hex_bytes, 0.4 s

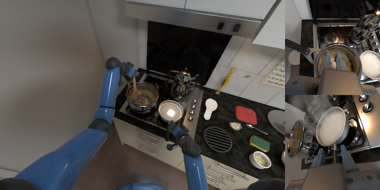R 198 710 356, -8 57 82, 76 56 -32, 42. L -44 545 644, 45 70 55, 77 0 -64, 14. Base. Head 0 50. Camera 911, 0 77 64, 100 0 0

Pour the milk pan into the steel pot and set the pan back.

8008008008008008008CC78FA68793800800800FF6800800800800800
